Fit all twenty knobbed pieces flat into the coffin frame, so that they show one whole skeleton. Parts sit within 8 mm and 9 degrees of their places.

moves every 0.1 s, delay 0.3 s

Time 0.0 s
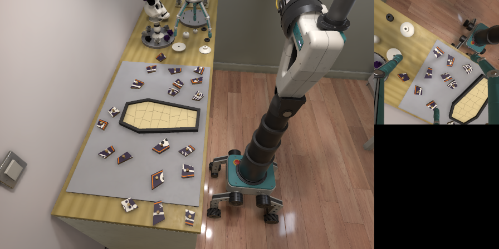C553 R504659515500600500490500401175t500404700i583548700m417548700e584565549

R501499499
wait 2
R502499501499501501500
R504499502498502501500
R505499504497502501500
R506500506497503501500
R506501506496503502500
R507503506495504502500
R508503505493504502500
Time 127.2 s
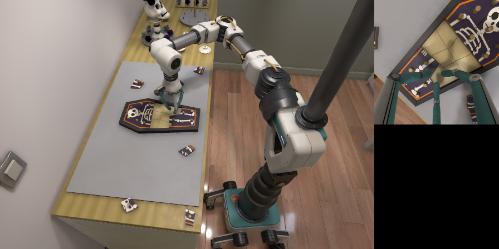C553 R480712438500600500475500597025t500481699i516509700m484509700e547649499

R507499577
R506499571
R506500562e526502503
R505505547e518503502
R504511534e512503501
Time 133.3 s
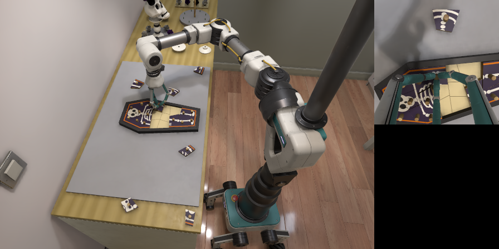C553 R460718445500600500562500422005t500491697i508505698m493504698e534650494

Rt500512496i483489492m517489492
R501498500t500499500i500500501m500500501
R501497500i501500500m499500500
R501496499t500499500i501501500m499501500
R501494499t500499500i501501499m499501499
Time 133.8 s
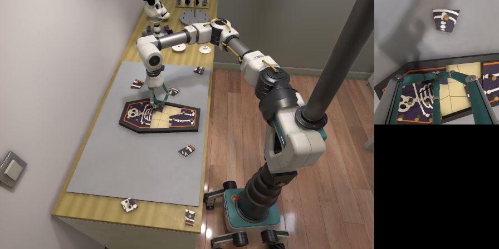C553 R460718445500600500562500422006t500490697i508505699m492504699e534650494

R500490500t500498499i502501499m499501499
R497486504500497500500t500493501i506503500m493504500
R492483511500494500500t500493501
R483486523501487500500t500495502
R474491534501482500500
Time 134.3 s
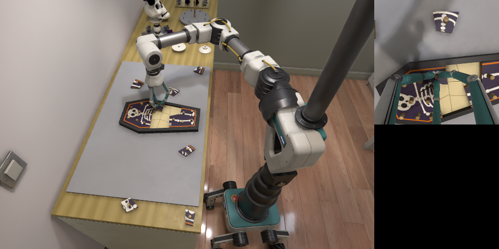C553 R460716445500600500562500422012t500487697i511507698m490506699e534650494

R465496547501475500500i501501501e490496495
R459498555500471500500
R455498561500467500500
R454498561500467501500
R457499557501469501500
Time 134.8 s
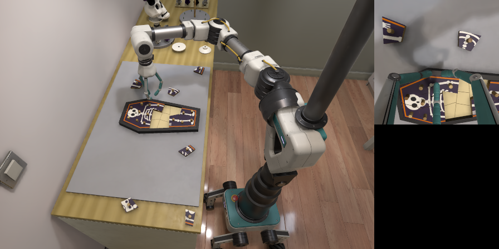C553 R450712458500600500579500439026t500481699i516510699m483510699e532649493

R463500551501473501500
R472505539501479501500
R481510527501485501500
R490512515502491502500
R496510506
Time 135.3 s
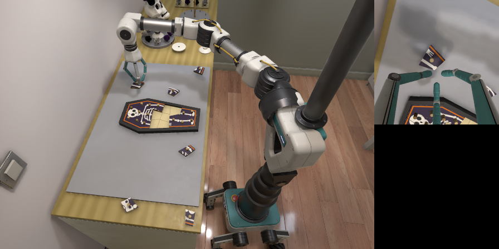C553 R431712483501600499598499479026t500481699i517510700m483510699e521647487

R500505501
hold
R501500498500500500500
hold
hold
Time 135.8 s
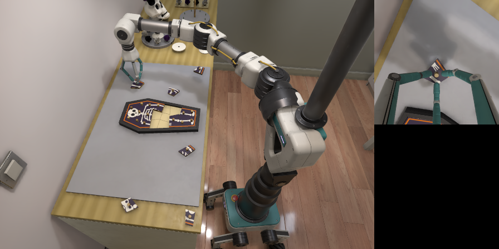C553 R427717489500600500600500490026t500481699i517510700m483510699e517649484

R502503498t500502500i497498499m502499500
R502507498t500504500i495497499m507496500
R502509498t500504500m508495500
R502508499t500504500i496498500m504498500
R502504499t500504500i497498500m503498500
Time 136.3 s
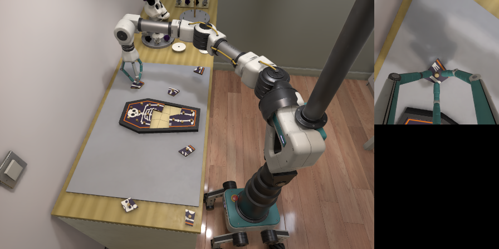C553 R427718489500600500600500490023t500482699i515509699m484509699e517649484

Rt500504500i497498500
Rt500504499i495497498m506496498
Rt500515494i481489491m521488491
Rt500525488i469482483m532481482
R501497499t500524489m530482483
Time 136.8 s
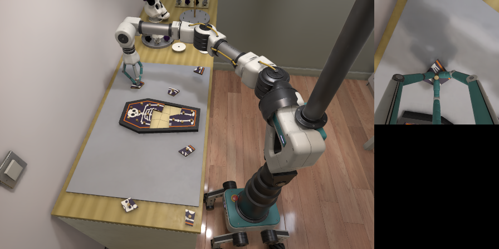C553 R427721489500600500600500490010t500488699i510506699m491505699e517650484

R501494499t500519492i475484487m525485487
R502489498t500515495i478486490m521487490
R505481495t500516494i477485489m522486489
R509474491500499500500
R519472481500497500500m522487489
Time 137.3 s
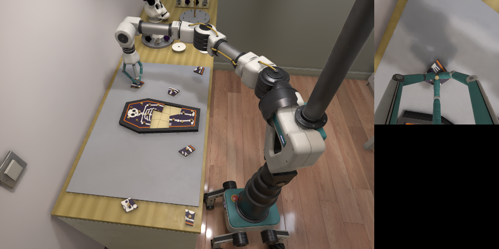C553 R427720489500600500600500490005t500491698i508506698m494504698e517650484

R530476471500496500500t500516494i478486489
R543484459500494500500
R553490450500493500500t500517494i477485489m523487489
R559496444499492499500t500520492i474483486m526485486
R562498441499491499500t500522491i471481484m529483484
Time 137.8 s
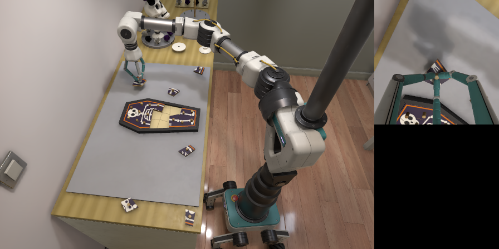C553 R436711480499600501600501494006t500490698i508506698m494504698e525647489

R562499441499491499500t500523490i470481483m530482483e531500514
R562499441499491499500i470481484
R559499443499492499500m529483484
R555500447499492499500
R545505457499494499500i469480483m530482483
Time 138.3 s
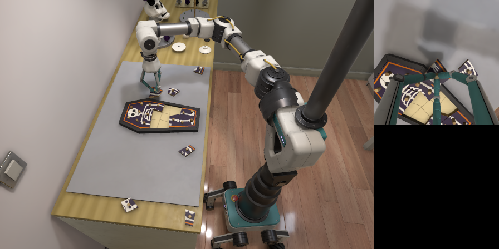C553 R458710459499600501600501506005t500490698i508505698m494504698e538648495

R535509467499495499500
R522511479
R511510489
R504507495
R502503498
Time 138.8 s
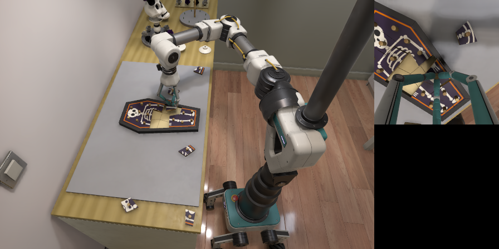C553 R478712440499600500599501516005t500490698i508505698m494504698e545648498

R502500499500500499500
hold
hold
R501500499
R501502498
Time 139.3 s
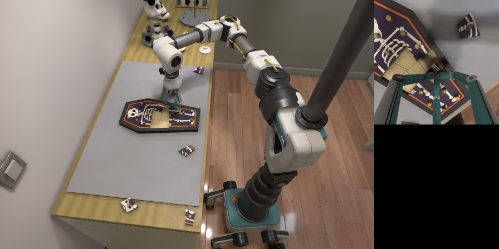C553 R480714438500600500599500516005t500490698i508505698m494504698e545649498

R501504498500501500500
R501506498
R501506499
R502506499
R503504499
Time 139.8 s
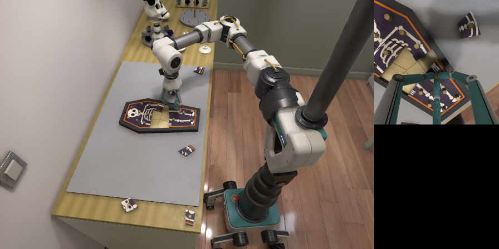C553 R480716438500600500599500515005t500490698i508505698m494504698e545649498

R504502499
R504500499
hold
hold
Ri470479483m531482483
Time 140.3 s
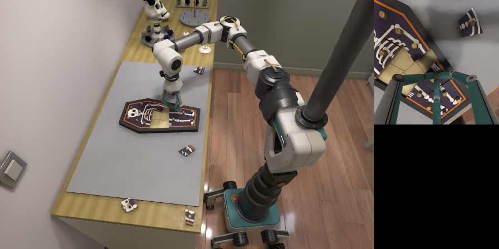C553 R481718438500600500599500515005t500490698i508505698m494504698e545650498

hold
Rt500517493i477484488m524486488
Rt500506498i492495497m508495497
R501498499t500499500i500501500m499500500
R501497499t500499500i501501500m499501500
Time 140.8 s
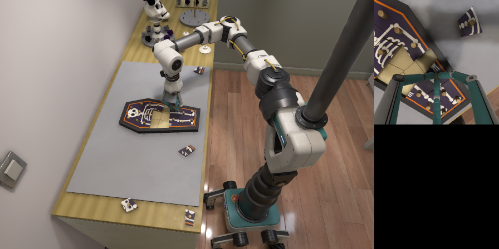C553 R481718438500600500599500515005t500490698i509505698m494504698e546650498

R501496499t500499500i501501500m498501500
R501493498t500499500i501501500m498501500
R501490497500499501500t500495500i504502500m494503500
R502486491500497501500t500493500i505503500m493504500
R503484483500493500500t500495501i505502501
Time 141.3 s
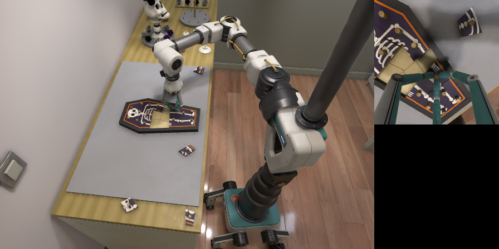C553 R481718438500600500599500515010t500488698i511507699m491505699e546650498

R505486467500487500500m497502501
R507491453501480500500m498501501e469494488
R509496437500473500500
R511498426500469500500
R512499420500466500500t500499500
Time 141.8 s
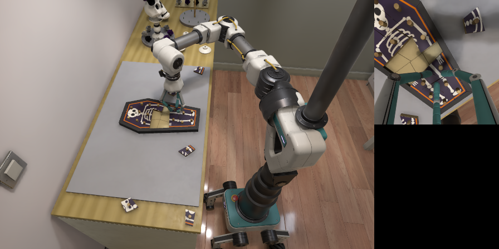C553 R482713431500600500597500525025t500481699i516509699m484510699e542649497

R512499418500465500500
R512498417500465500500e436498450
R512498417499465500500e439497443
R512499418499465500500e444495439
R512499418499465500500
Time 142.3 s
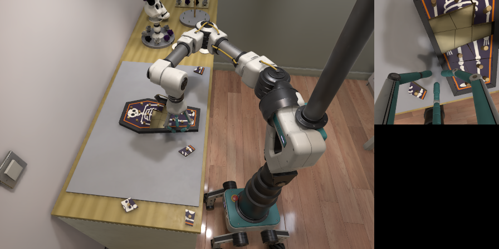C553 R486712396500600501571500570026t500480699i516509700m483510700e512647479

R512499418500465500500
R512499417500465500500
R512499418499465500500
R513499418499465500500
R513499418499465500500e479499422
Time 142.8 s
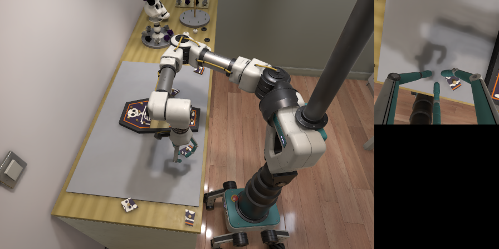C553 R491712361500600501526499596026t500480699i517509700m483510700e488645448

R512500419499466500500e486498421
R511501425499468500500
R510503434499472500500
R509509449499478501500
R506514463499484501500
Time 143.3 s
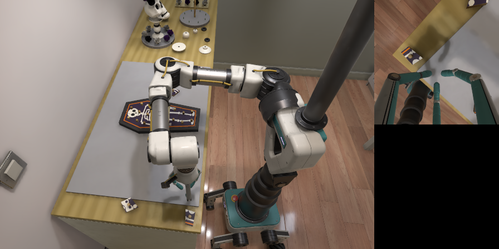C553 R495712326500600501475499597026t500480699i517509700m483510700e479645412

R504515479499491501500
R502512490
R501507497
R501503499500500500500
hold
